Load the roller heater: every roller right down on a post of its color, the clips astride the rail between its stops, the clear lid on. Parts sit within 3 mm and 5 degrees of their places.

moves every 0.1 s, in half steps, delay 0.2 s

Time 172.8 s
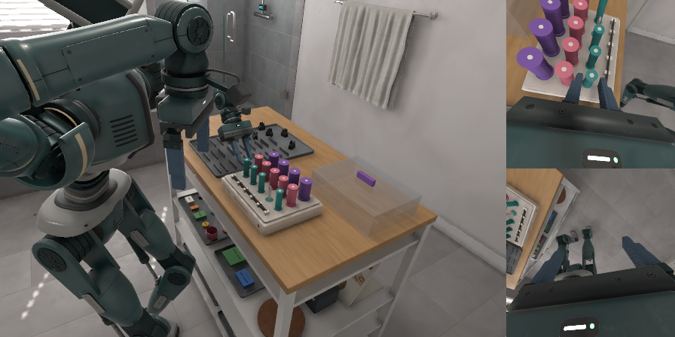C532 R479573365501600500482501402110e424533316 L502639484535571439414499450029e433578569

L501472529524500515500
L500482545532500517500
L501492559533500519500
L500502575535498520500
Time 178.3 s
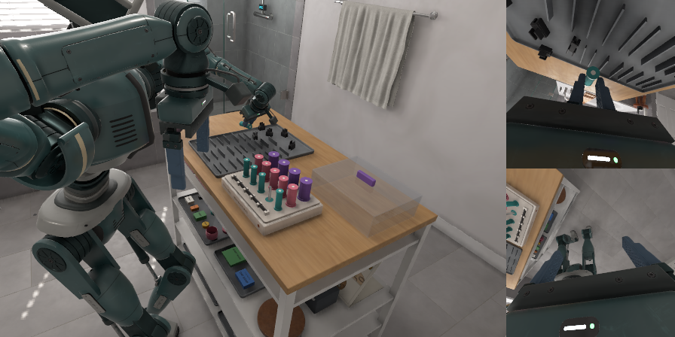C532 R479573365501600500482500402110e424533316 L502640558476584548424515436020e451576565

L511464400486480470500
L511468400486478470500
Re500500500 L512470399487478468500e522486491
L511472400487480468500
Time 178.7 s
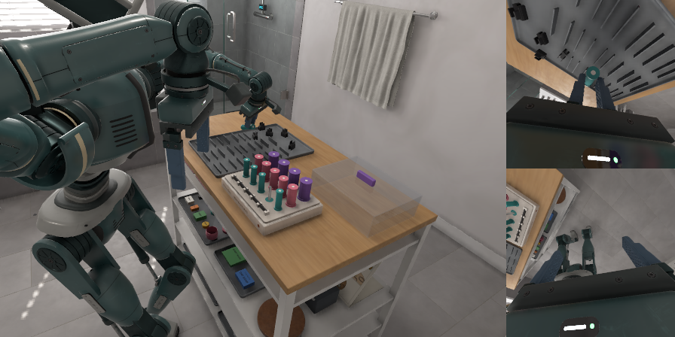C532 R479573365501600500482500402110e424533316 L504633539488592538437523425020e452575565

L511472400487480468500
L511476400486480470500
L511478400486480470500
L511480400484478469500
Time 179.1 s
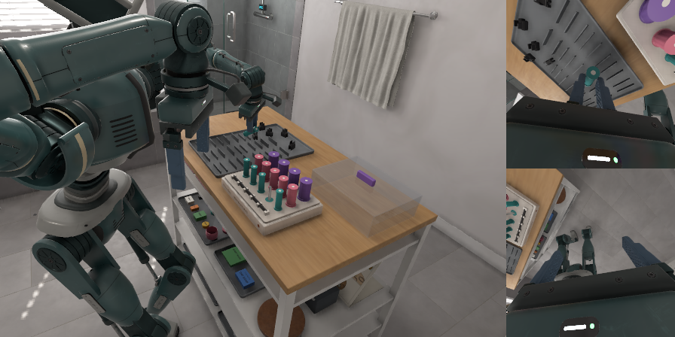C532 R479573365501600500482500402110e424533316 L506627517505596529456528415020e458572562

L512482399485478467500e557478462
L511486400487480468500
L512486399487480468500
L511490400484480469500
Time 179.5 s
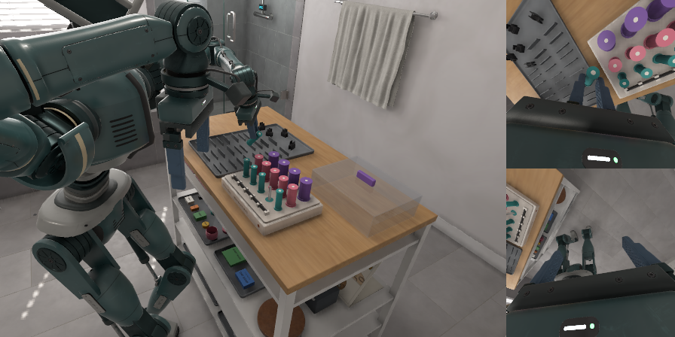C532 R479573365501600500482500402110e424533316 L509623495523595522477527407020e469569556

L511494400484478469500
L511498400485478467500
L511500400485480467500e567496401
L509502407484480469500
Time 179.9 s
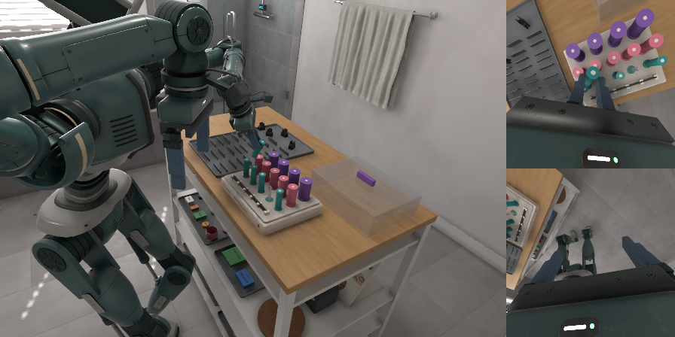C532 R479573365501600500482500402110e424533316 L511621474541589518497521402020e484567542

L509502418486480470500
L507506433486480470500e534488408
L506506449488482471500e522470419
L503504464491486478500e513474437
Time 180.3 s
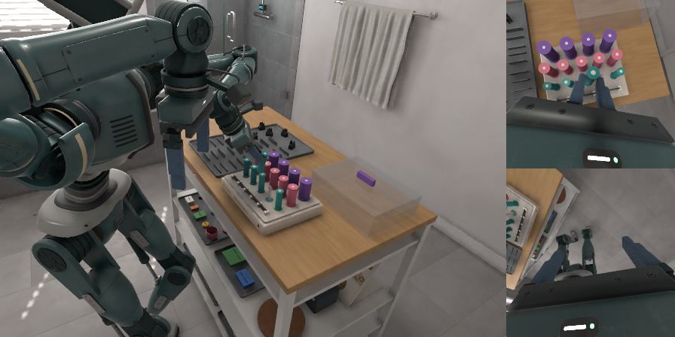C532 R479574365501600500482500402110e424533316 L513622453560578517518508402020e499566515

L501504479492490486500e506486457
L501504491
hold
L500500500500500500500
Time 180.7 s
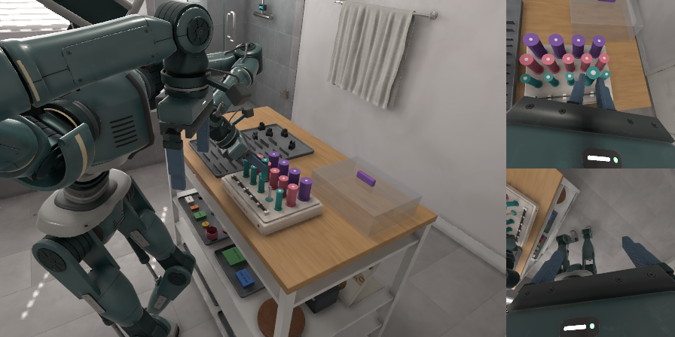C532 R479573365501600500482501402110e424533316 L513623448568571518526500403020e501563506

hold
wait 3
L519514507
L535526512502498501500
L529528511
